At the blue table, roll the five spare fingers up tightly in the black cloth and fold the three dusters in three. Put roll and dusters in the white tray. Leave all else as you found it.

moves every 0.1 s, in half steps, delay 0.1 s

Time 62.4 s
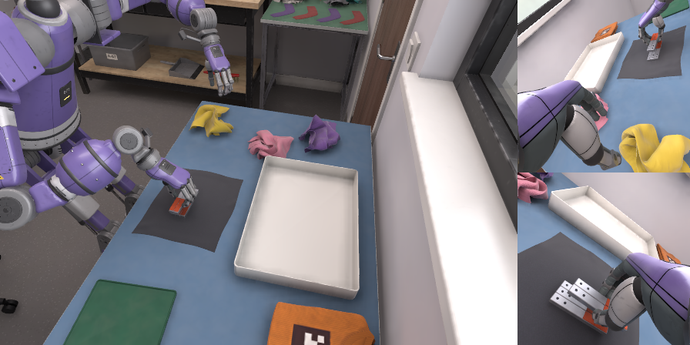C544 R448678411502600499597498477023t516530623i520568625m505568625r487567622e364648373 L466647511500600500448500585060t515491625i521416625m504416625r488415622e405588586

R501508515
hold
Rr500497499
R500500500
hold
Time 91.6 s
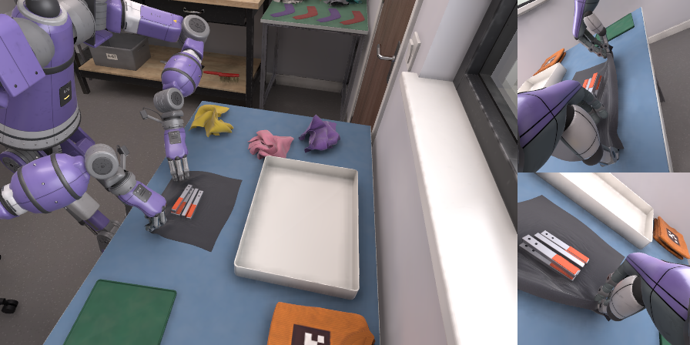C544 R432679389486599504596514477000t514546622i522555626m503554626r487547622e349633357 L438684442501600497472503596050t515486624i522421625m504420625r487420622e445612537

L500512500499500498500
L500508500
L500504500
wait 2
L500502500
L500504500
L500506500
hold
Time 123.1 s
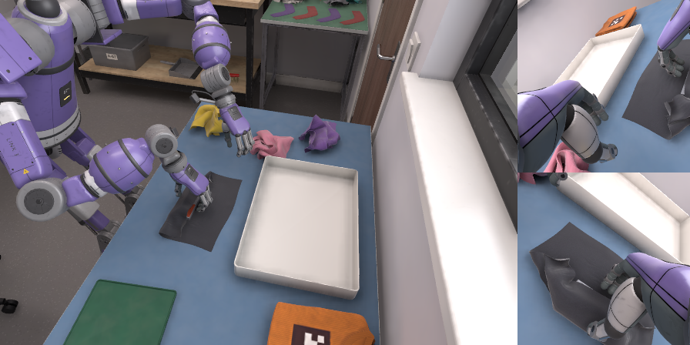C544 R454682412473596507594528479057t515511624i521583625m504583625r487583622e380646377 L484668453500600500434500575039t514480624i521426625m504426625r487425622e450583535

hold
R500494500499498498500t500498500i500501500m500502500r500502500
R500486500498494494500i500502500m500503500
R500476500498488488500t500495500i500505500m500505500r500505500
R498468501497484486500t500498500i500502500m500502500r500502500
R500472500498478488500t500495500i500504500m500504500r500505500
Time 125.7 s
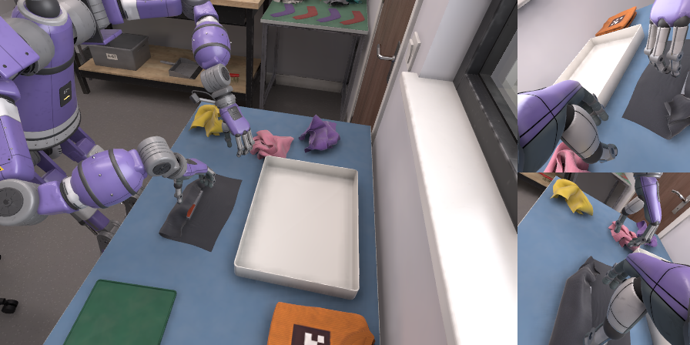C544 R456672411498600497556504583081t515499624i521595625m504595625r487595622e379633363 L484668453500600500434500575039t514480624i521426625m504426625r487425622e450583535

R504500499504462499500
R504500499504466499500
R502500499502470499500
R499500498502478499500
R500500500500486500500
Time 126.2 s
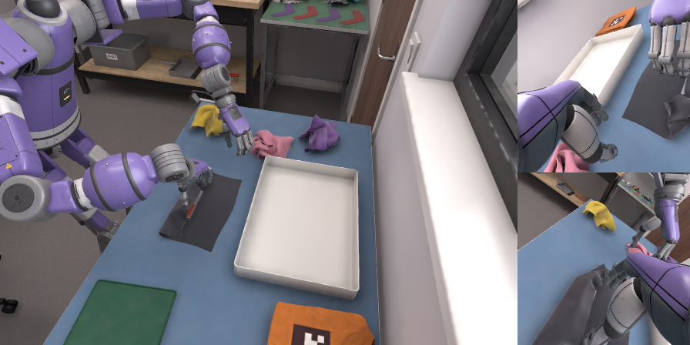C544 R457672411500600499527501596082t515498624i521595625m504595625r487596622e384632364 L484668453500600500434499575039t514480624i521426625m504426625r487425622e450583535

R500500500
hold
hold
Rt500499500i500502499m500501500
Rt500491498i500511496m500507498r500503499
Rt501479493i500523490m500517494r500512496
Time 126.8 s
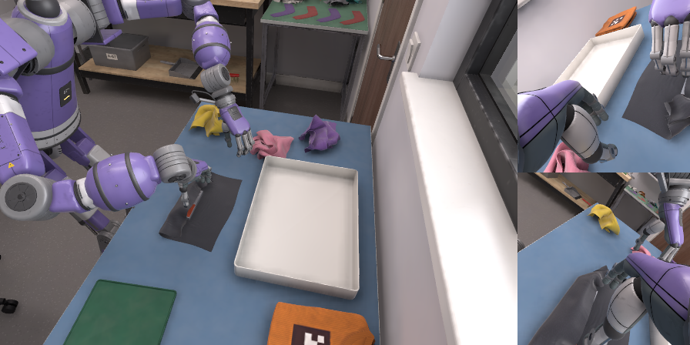C544 R457672411500600499524501597084t515497624i521596625m504596625r487596622e385632365 L484668453500600500434499575039t514480624i521426625m504426625r487425622e450583535

Rt501471486i500529485m500526489r500519493
Rt501476485m501524488r500528486
Rt498487489i500512491r501520489
Rt499495494m500509493r501511493
Rr500506495
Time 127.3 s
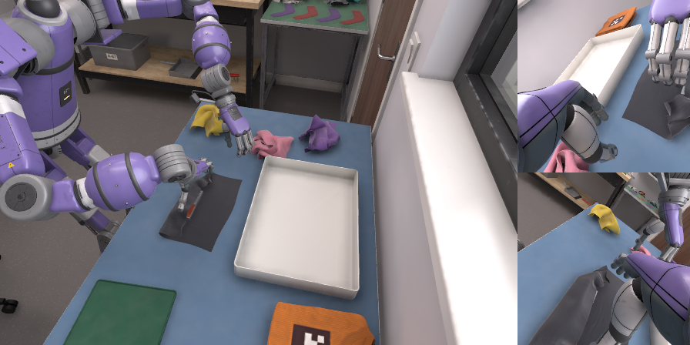C544 R457672411500600499524501597096t515464608i521628608m504626611r488626608e385632365 L484668453500600500434500575039t514480624i521426625m504426625r487425622e450583535

hold
Rm500501500r500502499
R500502500
R500504500t500501500r500498502
R500506500t500503502i500498501m500499500
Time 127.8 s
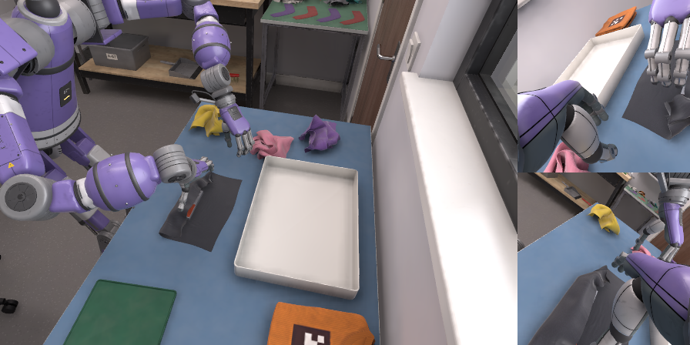C544 R457672411500600499524501597096t515464606i521630607m504630608r488630605e385632365 L484668453500600500434500575039t514480624i521426625m504426625r487425622e450583535

R500508500502502499500t500504504i500495504m500495504r500496503
R500510500t500501501i500499501m500499501
R500510500500502500500i500500501m500499501
R503510501500502500500t500503503i500497503m500495504r500496503
R503510501t500503504m500495504r500495504
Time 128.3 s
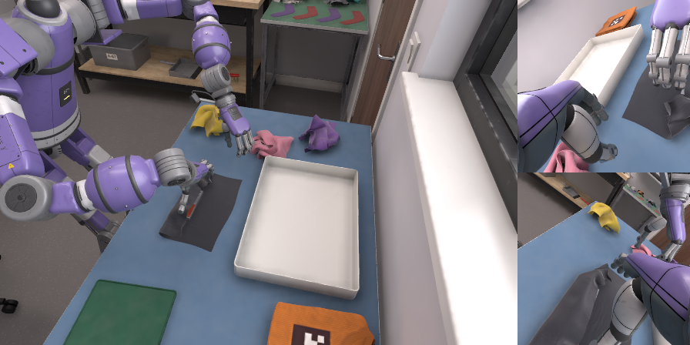C544 R457675411500600500525500597096t515466608i521627609m504628611r488626608e385633365 L484668453500600500434500575039t514480624i521426625m504426625r487425622e450583535

R500510500500502500500t500504504i500495504m500495504
R500510500t500503502i500495504m500495504r500496504
R500510500500502500500t500503502i500495504m500495504r500496503
R500508500t500507504i500495503m500495503r500495503
R500508500500502500500t500503503i500495504m500496503
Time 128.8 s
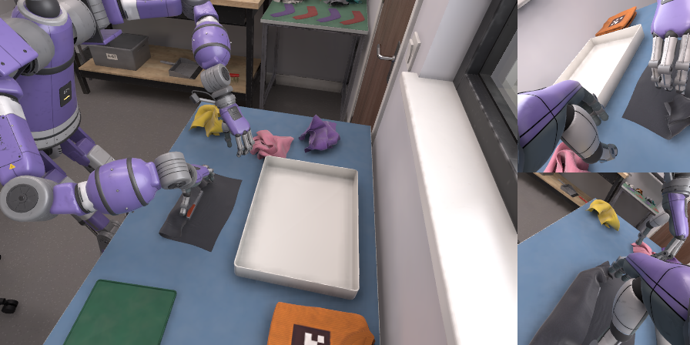C544 R457677411500600500527500596096t515472614i521619616m504619618r488619614e384634366 L484668453500600500434500575039t514480624i521426625m504426625r487425622e450583535

R500506500t500502501i500496503m500497502r500497502
R500504500t500501501
R500502500t500504502
R500502500t500503501i500497501m500498501
Rt500500499i500499500m500500501
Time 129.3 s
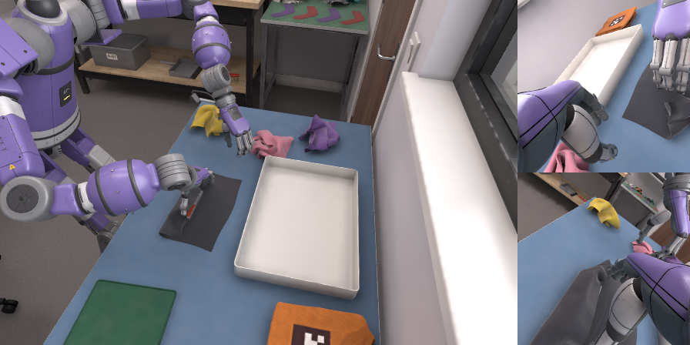C544 R457678411500600500527500596096t515478618i521614619m504615620r488615617e384634366 L484668453500600500434500575039t514480624i521426625m504426625r487425622e450583535

Rt500501500m500501500
Rt502500501i500501500m500501500
Rt502501501
Rt501500500
Rt499500500
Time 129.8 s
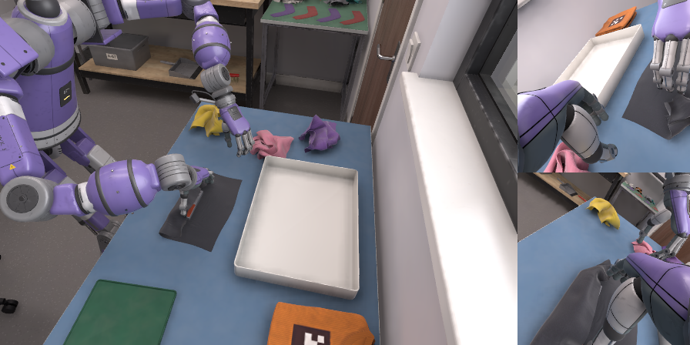C544 R457679411500600500527500596096t516479618i521614620m504615621r488615617e384634366 L484668453500600500434500575039t514480624i521426625m504426625r487425622e450583535

hold
R500502500t499500500
R500504500
R500508500
R500510500502500499500
R500510500
R500510500
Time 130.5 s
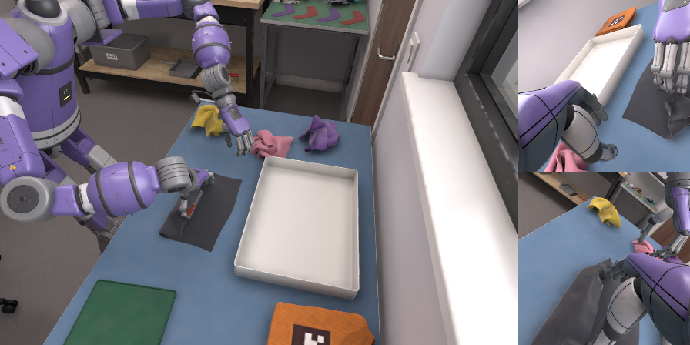C544 R457680411500600501527499596096t516479618i521614620m504615621r488615617e384635366 L484668453500600500434500575039t514480624i521426625m504426625r487425622e450583535

R502512499
R502512499
R500512500
R500512500e499498496
R500512500
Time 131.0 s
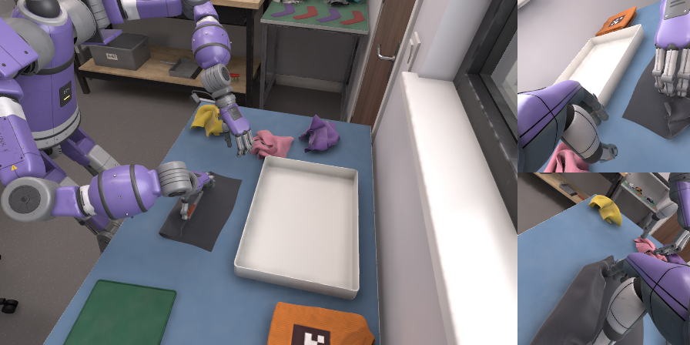C544 R457683411500600501527499596096t516479618i521614620m504615621r488615617e383636367 L484668453500600500434500575039t514480624i521426625m504426625r487425622e450583535

R500510500
R500510500
R500512500
R502510499
R502506499
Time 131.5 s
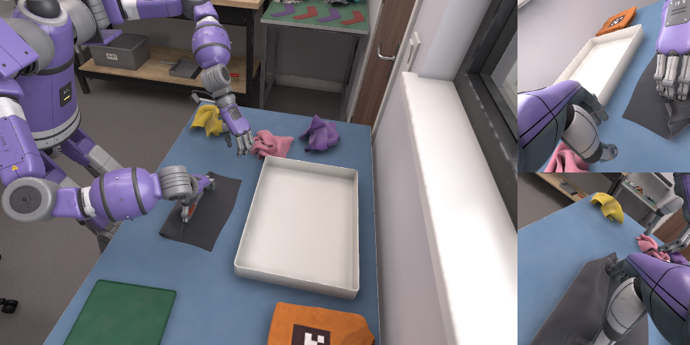C544 R457686411500600501527499596096t516479618i521614620m504615621r488615617e383636367 L484668453500600500434500575039t514480624i521426625m504426625r487425622e450583535

R500502500
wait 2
Rt500501501i500499501m500498501
Rt500506503i500494503m500494503r499494504
Ri500494503m500494503r499490505
Rt500505503i500494503m500494503r500495503
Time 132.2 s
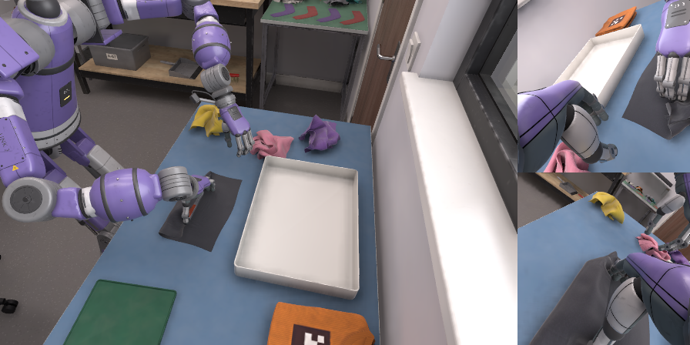C544 R457687411500600501527499596096t515481619i521612621m504613622r488614618e383636367 L484668453500600500434500575039t514480624i521426625m504426625r487425622e450583535

Rt500504502i500495503m500495502r500495501
R500502500t500505502i500494503m500495501
Rt500506502i500496501m500499500r500495501
Rt500512504i500493503m500499501
Rt500517505i500490504m500497501r500497500
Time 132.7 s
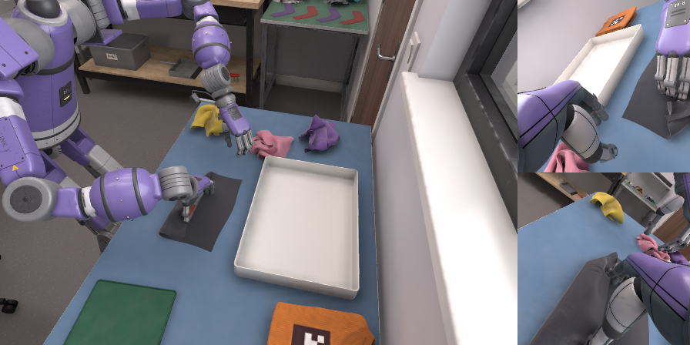C544 R457687411500600501527499596096t515483621i521610623m504605625r487604621e383636367 L484668453500600500434500575039t514480624i521426625m504426625r487425622e450583535

Rt500512504i500493503m500498501
Rm500499500
hold
Ri500492503
Rt500512504
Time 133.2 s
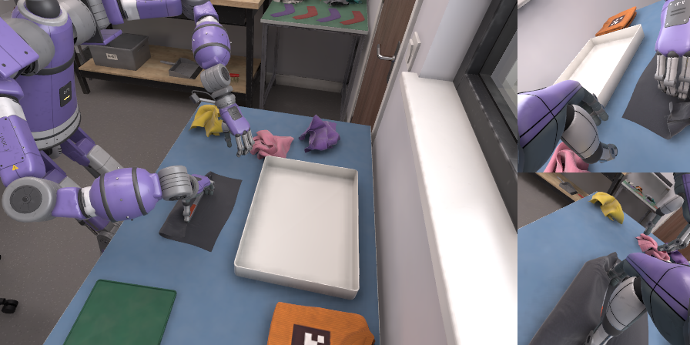C544 R457686411500600501528499596096t515485622i521609623m504603626r487601621e384636367 L484668453500600500434500575039t514480624i521426625m504426625r487425622e450583535

Rt500514504i500491503m500499500
Rt500511504i500492503r500499500
Rr500498500
Rt500512504
Rt500510504
Rt501506503i500495502m500501500r500499500
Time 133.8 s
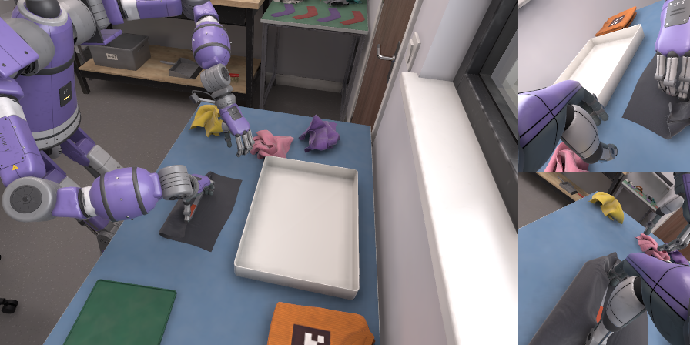C544 R457686411500600501528499596096t514485621i521608623m504603626r487600621e384636367 L484668453500600500434500575039t514480624i521426625m504426625r487425622e450583535

Rt501507503
Rt501511504i500493503m500499500
Rt500514504i500492503
Rm500498500
Rt500515504i500491503
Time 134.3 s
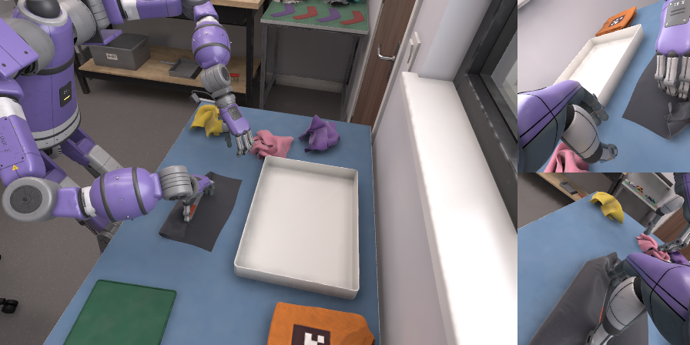C544 R457686410500600501527499596096t515484622i521608623m504602626r487599621e384636367 L484668453500600500434500575039t514480624i521426625m504426625r487425622e450583535

Rt501509504i500493503m500501500
Rt501507503i500494502
hold
Rt500509503
Rt500513504i499494502m500499500
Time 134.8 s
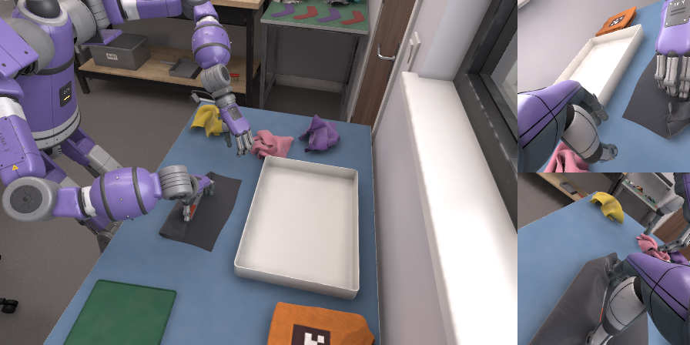C544 R457686411500600501527499596096t515484621i522607624m504603626r487599621e384636367 L484668453500600500434500575039t514480624i521426625m504426625r487425622e450583535

Rt500514504i499493502
hold
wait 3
R500504500
R500502500
R500500500
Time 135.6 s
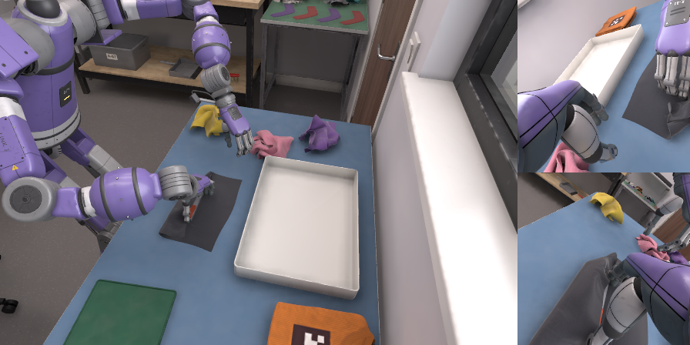C544 R458686410500600501527499596096t514483621i521606624m504602626r487599621e384636367 L484668453500600500434500575039t514480624i521426625m504426625r487425622e450583535

R500498500
R500496500
R500492500
R500490500
R498494501
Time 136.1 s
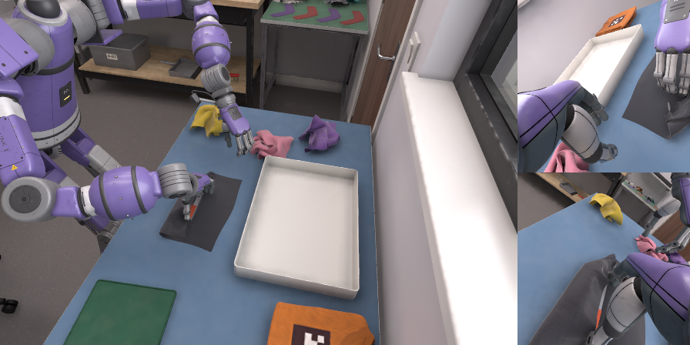C544 R458684410500600501527499596096t515490623i521600626m504602626r487599621e384636367 L484668453500600500434500575039t514480624i521426625m504426625r487425622e450583535

R498494501t501509502i500499500m500497500r500498500
R500492500t500498500i501505499m500500499
R500492500
R500494500t500496499m500501500r500499500
Ri500502499
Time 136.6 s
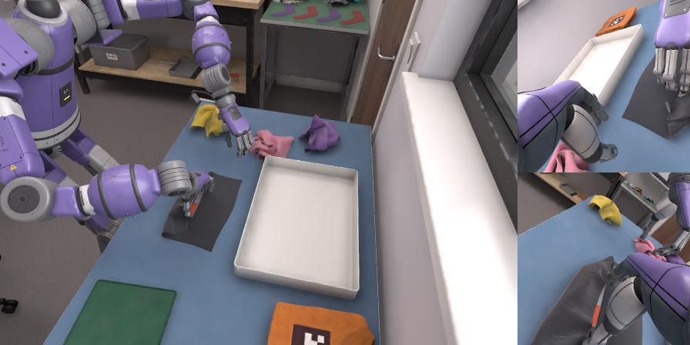C544 R457682411500600501527499596092t515494625i521600626m504601625r488597621e384635366 L484668453500600500434500575039t514480624i521426625m504426625r487425622e450583535

hold
R500500500
hold
hold
R500500500499500498500
hold
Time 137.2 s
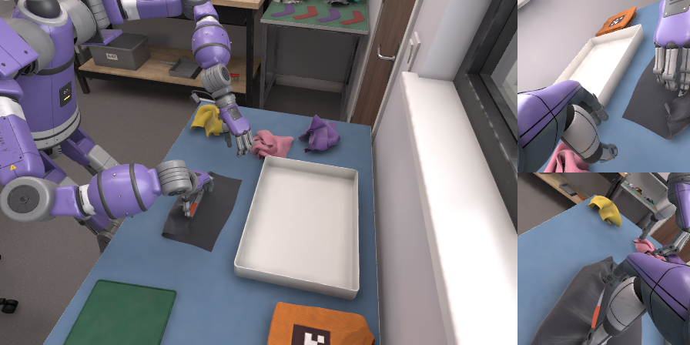C544 R457682411500600501527499596091t515493624i521597627m504601625r488597621e384635366 L484668453500600500434500575039t514480624i521426625m504426625r487425622e450583535

R501498502499500496500t500499500i500506499m500501500r500502500
R501496502498500494500t500497499i500507498m500502500r500506500
R501498502498500494500t500495499i500508498m500505500r500507500
R501498502498498494500t500497499i500503499m500503500r500506500
R501498502497498492500t500496499i500503499m500504499r500507499
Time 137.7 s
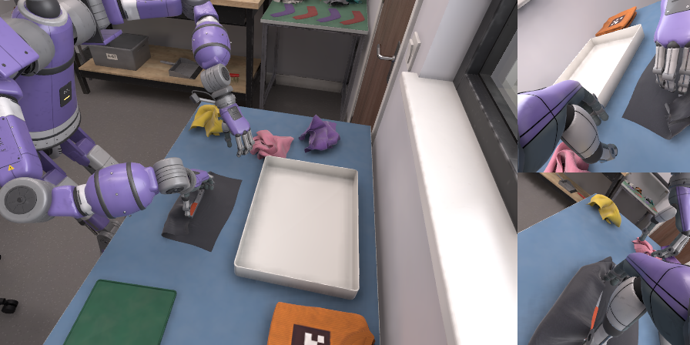C544 R458682411505600500527499596096t515489623i521605624m504605626r487603621e382635366 L484668453500600500434500575039t514480624i521426625m504426625r487425622e450583535

R499498503497500492500r500505499
R499498503497500492500t500497499i500505498m500504499r500504499
R501498502497498492500t500498499m500502499
R501498502498498494500t500497498i500503498m500503498r500502499
R501500502498498494500t500499499i500502499m500501499
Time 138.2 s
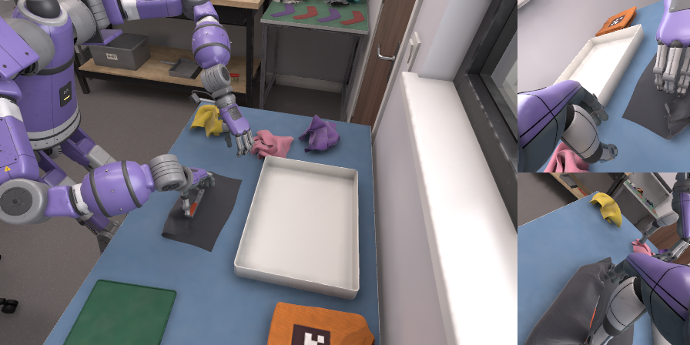C544 R458681411511599497526500597096t515485622i521607624m504609624r487609620e380635365 L484668453500600500434500575039t514480624i521426625m504426625r487425622e450583535

R501502502497498492500t500497498i500505497m500502499r500502499
R501502502497500492500t500501501i500502499m500499501r500499501
R501500502497500492500t501497499i500508496m500502499r500502499
R501500502497498492500t501496498i500506496m500503498r500503498
R501502502497498492500t500496497i500507496
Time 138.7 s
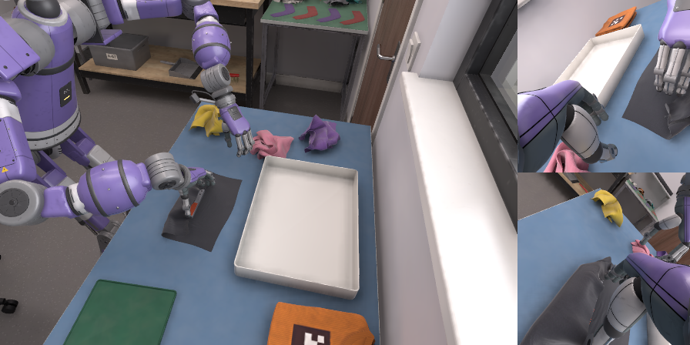C544 R458681412518598495525500597096t515483621i521608623m504611623r487611619e379635364 L484668453500600500434500575039t514480624i521426625m504426625r487425622e450583535

R499504503498498494500t500501500i501504498m500499500r500499500
R499504503498498494500t499499499i501505497m500502499r500502499
R500504500497500492500t500499499i500505497m500502499r500502499
R500504500497500492500t500497498i500506496
R500502500498498494500i500506496m500501499r500501499
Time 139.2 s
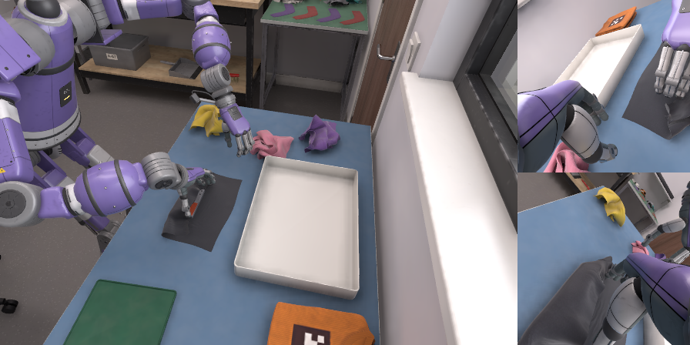C544 R459682412524597493524501597096t515480619i521610623m504614621r487615617e377636364 L484668453500600500434500575039t514480624i521426625m504426625r487425622e450583535

R500502500i500505496
R500502500499500498500
hold
Ri500501499
hold
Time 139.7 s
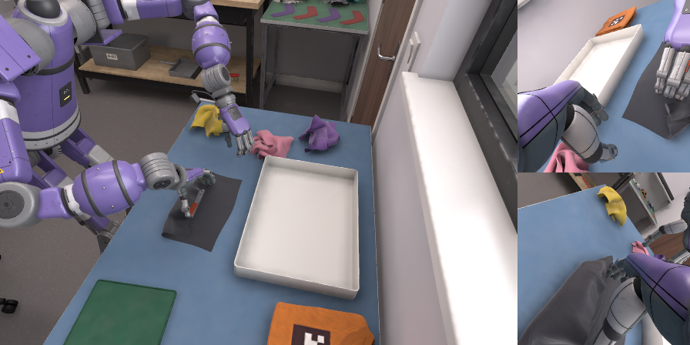C544 R459682412527596493523501597096t515479618i521615619m504615620r487615616e376636364 L484668453500600500434500575039t514480624i521426625m504426625r487425622e450583535

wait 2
R500502500
R500508500
R501512502
R501512502
R500512500
R499512498
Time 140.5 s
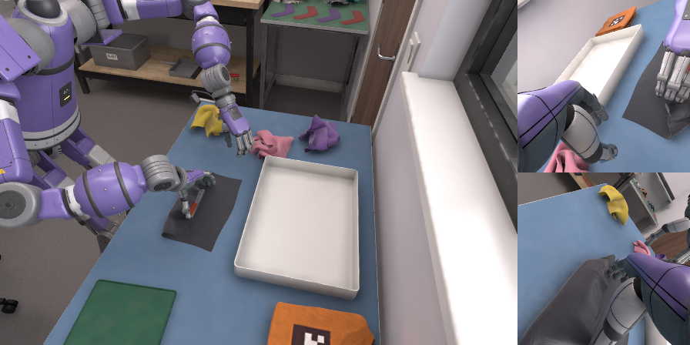C544 R459684412527596493523501597096t515479618i521615619m504615620r487615616e376637364 L484668453500600500434500575039t514480624i521426625m504426625r487425622e450583535

R500512500
R498512501
R500510500498498501500
R500510500
hold
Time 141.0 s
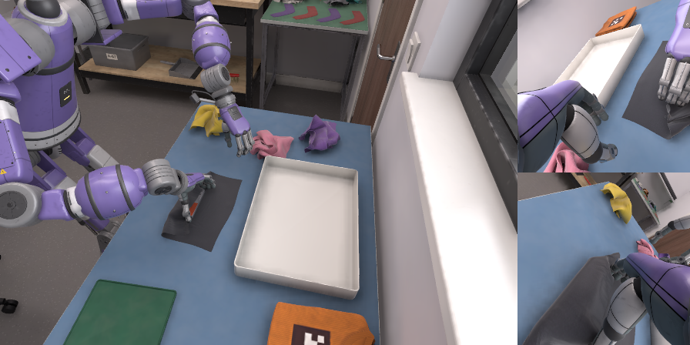C544 R459687412527596492523502597096t515479618i521615619m504615620r487615616e375638365 L484668453500600500434500575039t514480624i521426625m504426625r487425622e450583535

R500504500
R500500500
hold
Ri501500501
hold
hold
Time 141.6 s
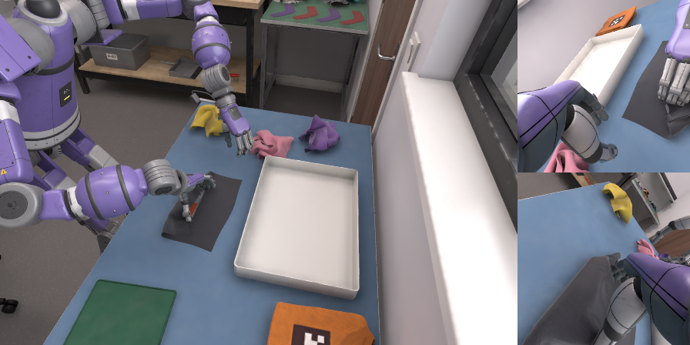C544 R459687412527596492523502597096t515479618i521615619m504615620r487615616e375638365 L484668453500600500434499575039t514480624i521426625m504426625r487425622e450583535

Ri501499500
Rt500504503i501493504m500496503r500496503
Rt500510505m500491505r500491505
Ri500491504m500495503r500495503
Rt500505502i500492503m500495502r500495502
Rt500502500m500501500r500494501
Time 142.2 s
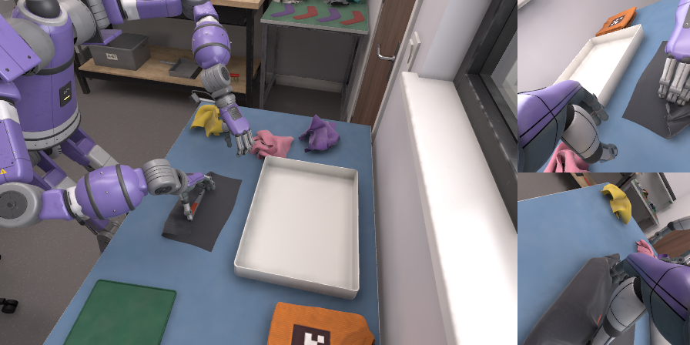C544 R459687412527596493523501597096t515485621i521612621m504608624r487609620e375638365 L484668453500600500434500575039t514480624i521426625m504426625r487425622e450583535

Rt500506502i500490504m500499500
Rt500512503i500487505m500498500
Rm500497500
Rt501512503i500487505m500497501r500499500
Rt501514504i500486505m500497502r500497500
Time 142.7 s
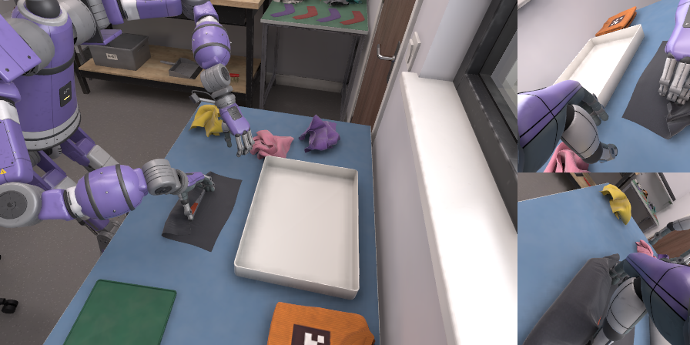C544 R459687413527596493522501597096t514486622i521611622m504606624r487603621e375638365 L484668453500600500434500575039t514480624i521426625m504426625r487425622e450583535

Rm500497501
hold
Ri500486505
Rr500499500
hold
Rt501515504i500484504m500497500r500497500
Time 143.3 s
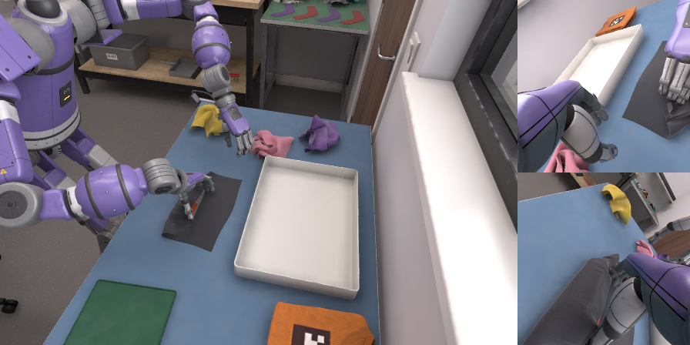C544 R459687413527596493523501597096t514486622i521610623m504602626r487600621e375638365 L484668453500600500434500575039t514480624i521426625m504426625r487425622e450583535

R501504497t501512504i500485504m500498500r500496500
R501502497t501510503i500486504m500499500
R499500498
R499496498
R499494498t501510503i500488503
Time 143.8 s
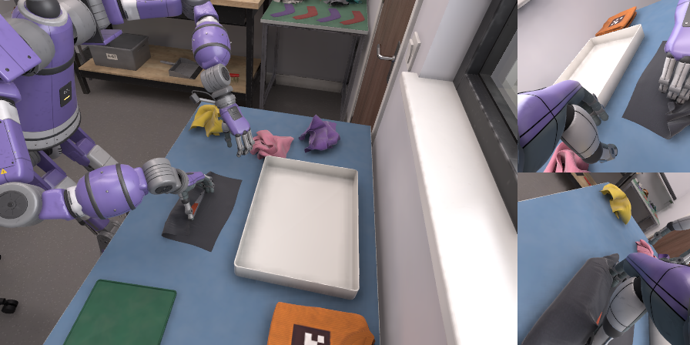C544 R459687412526596492523502597096t514485622i521608623m504600626r487596621e376638365 L484668453500600500434499575039t514480624i521426625m504426625r487425622e450583535

R500492500t501509503
R500490500m500501500
R500488500t501511504
R500490500t501512504
R500492500
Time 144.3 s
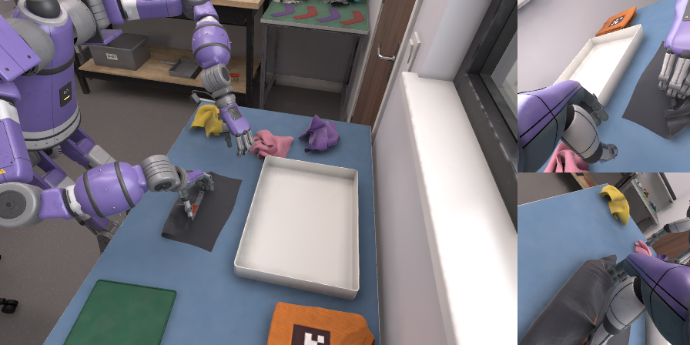C544 R459684412527596492523502597095t514491624i521600625m504601626r487596621e376637364 L484668453500600500434500575039t514480624i521426625m504426625r487425622e450583535

R500492500t500499500i500499500r500499500
R500492500t500497499
Rr500499500
Rt500499500m500499500r500499500
Rt500497499i500505500m500503500r500507500
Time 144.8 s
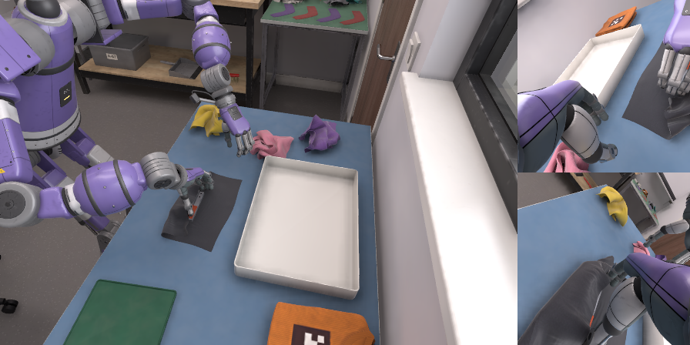C544 R459682412526596492523502597092t515492624i521598625m504601626r487595621e376636364 L484668453500600500434500575039t514480624i521426625m504426625r487425622e450583535

Rt500497499i500506500m500504500r500511500
hold
Ri500502500
Rm500501500
hold
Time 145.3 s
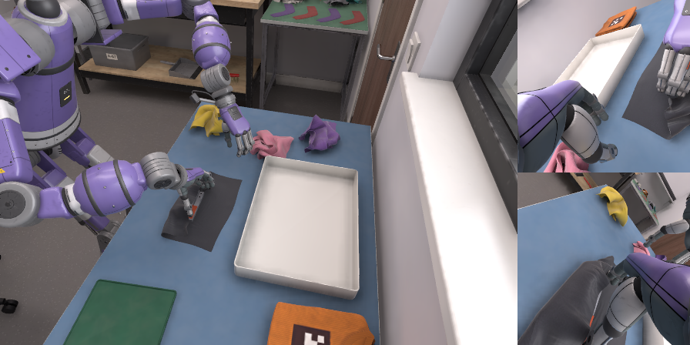C544 R459682412526596492523502597096t515489623i521603625m504605626r487605621e376636364 L484668453500600500434500575039t514480624i521426625m504426625r487425622e450583535

hold
hold
R502494499501500502500
R503486497502502506500t500499500i500501500m500501500r500501500
R505472496506506511500
R506466494509508514500r500501500
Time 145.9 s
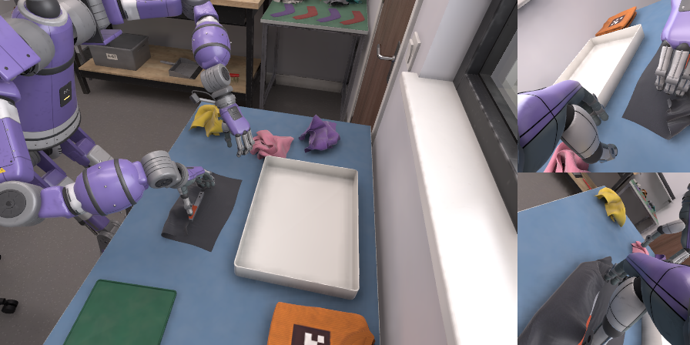C544 R459680412524597493524501597096t515488623i521606624m504606626r487606621e377636364 L484668453500600500434500575039t514480624i521426625m504426625r487425622e450583535

R504470494508510512500
R502480493507512508500
R500486494506514504500
R500488494506514504500
R499490492505516503500
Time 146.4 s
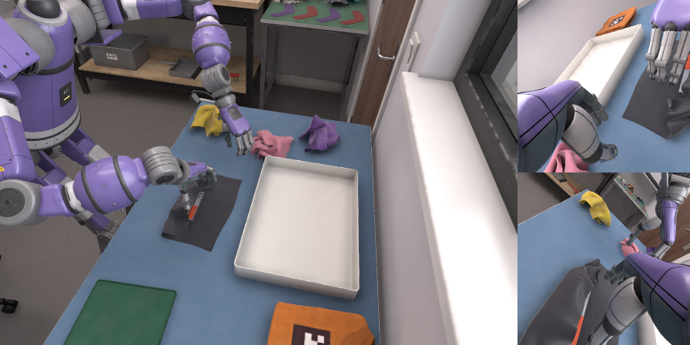C544 R459674411515599498534497594096t515488623i521606624m504606626r487607621e379634363 L484668453500600500434500575039t514480624i521426625m504426625r487425622e450583535

R499490492503516503500
R499490492503518503500
R500490494505518503500
R498492494505518503500
R497492492503520503500
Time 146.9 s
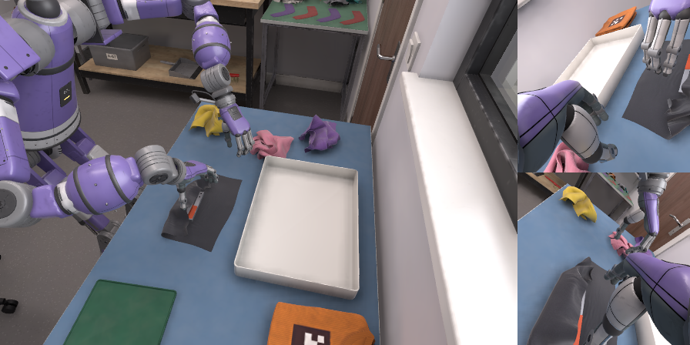C544 R459671409512599500549494587096t515488623i521606624m504606626r487607621e376633361 L484668453500600500434500575039t514480624i521426625m504426625r487425622e450583535

R499494492503522503500
R500494494504522501500
R500494494503522501500
R499494492503522503500r500499500
R497494492503524503500t501505502i500497501m500499500
